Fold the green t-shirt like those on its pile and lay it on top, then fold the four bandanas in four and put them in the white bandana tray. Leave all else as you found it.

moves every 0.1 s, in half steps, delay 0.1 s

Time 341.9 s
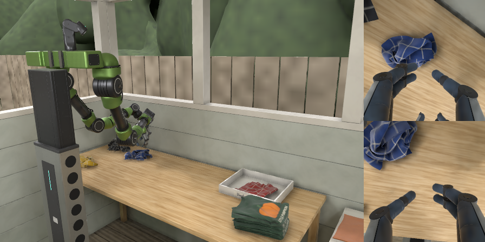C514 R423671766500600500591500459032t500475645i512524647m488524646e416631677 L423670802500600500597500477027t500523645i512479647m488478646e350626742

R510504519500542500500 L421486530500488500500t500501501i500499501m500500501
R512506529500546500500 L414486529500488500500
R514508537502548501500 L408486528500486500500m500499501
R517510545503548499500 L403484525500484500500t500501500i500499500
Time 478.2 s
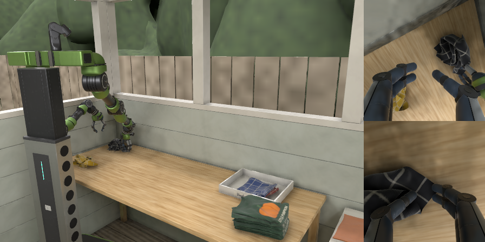C514 R381708845503600498573496432029t500476645i512523647m488522647e383602764 L328664842501600509594496535030t500524645i512477647m488477646e281638756

R508458489500492500500
R508446489
R507432490
R505426496500498500500
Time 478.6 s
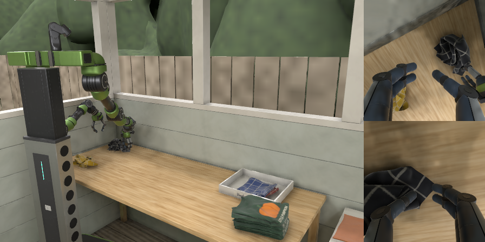C514 R382702844503600498575496434029t500476645i512523647m488522647e382613755 L328664842501600509594496535030t500524645i512477647m488477646e281638756

R504442497
hold
hold
R499496497
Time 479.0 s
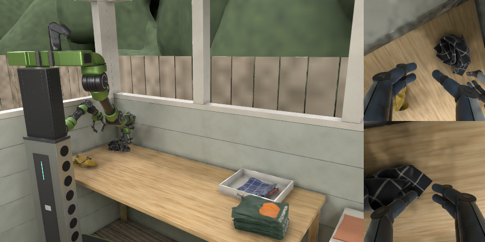C514 R382693844503600498576496435029t500476645i512523647m488522647e382617750 L328664842501600509594496535030t500524645i512477647m488477646e281638756

hold
hold
hold
R499502497 L499502497
R499514497e501510503 L499514497e500514500
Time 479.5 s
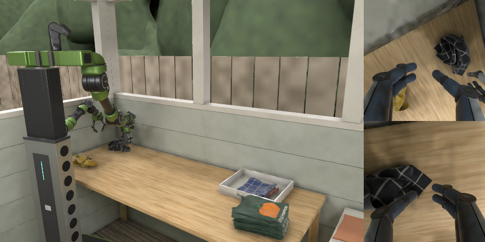C514 R382692844503600498576496435029t500476645i512523647m488522647e382617750 L328664842501600509594496535030t500524645i512477647m488477646e281638756

R501532498e501528503 L499532497e500530500
R500550500e501544503 L499550497e500546500
R500562500e503552504 L501562498e501556498
R500564500e501554503 L501564498e501558498
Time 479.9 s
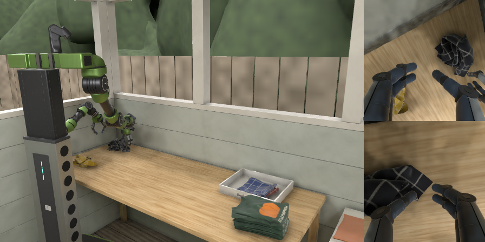C514 R382699844503600498576496435029t500476645i512523647m488522647e382622751 L328670842501600509594496535030t500524645i512477647m488477646e281644756

R499556497e502556501 L501556498e500558500
R499538497e501550498 L499540497e501548503
hold
hold
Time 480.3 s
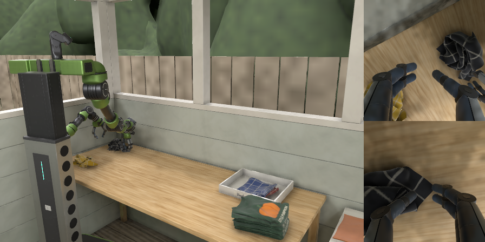C514 R382706844503600498576496435029t500476645i512523647m488522647e382630750 L328677842501600509594496535030t500524645i512477647m488477646e281651756

hold
hold
R495504502
R490506506
R488508510
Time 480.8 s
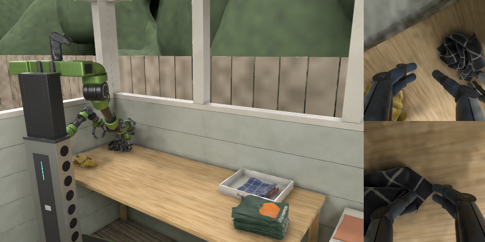C514 R382706844503600498576496435029t500476645i512523647m488522647e382631751 L328678842501600509594496535030t500524645i512477647m488477646e281652756

R487508511
R489506508
hold
hold
